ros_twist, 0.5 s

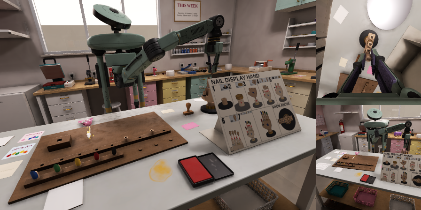R 553 477 262, 0 0 -100, 91 41 0, 14. Base. Camera 1282 -126 378, -89 31 -34, 34 94 -6

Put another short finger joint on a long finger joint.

twist: {linear: {x: -0.001, y: 0.002, z: -0.059}, angular: {x: 0.00, y: 0.00, z: 0.00}}
gripper: {position: 0.000}
cmd_vel: {linear: {x: 0.000, y: 0.000}, angular: {z: 0.000}}
